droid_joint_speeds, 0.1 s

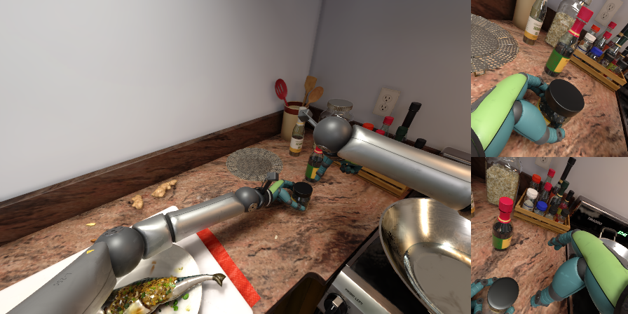R joints 87 34 -82 93 43 -102 111, 656 -210 1091, 24 4 -97, 54 -84 10, 95, tips 14 -9 124, 24 102 126, 6 102 125, -10 40 66, -21 39 60. L joints 60 12 -76 64 57 -16 76, 677 -144 946, -1 -88 -47, -100 0 1, 59, tips 15 -7 125, 24 -80 126, 6 -81 126, -10 -43 56, -22 -42 50. Camera 138 11 1470, 82 10 -56, 12 -99 0

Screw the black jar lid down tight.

[0.00, 0.00, 0.00, 0.00, 0.00, 0.00, 0.00, 0.01, 0.000, 0.000, 0.000, 0.000, 0.000, 0.000, 0.000, 0.000, 0.000, 0.000, 0.000, 0.000, 0.000, 0.000, 0.000, -0.04, 0.05, 0.18, 0.18, -0.28, -0.19, 0.19, 0.21, -0.002, 0.030, -0.005, 0.000, -0.053, -0.005, 0.000, -0.054, -0.005, 0.000, 0.001, 0.021, 0.000, 0.001, 0.016]
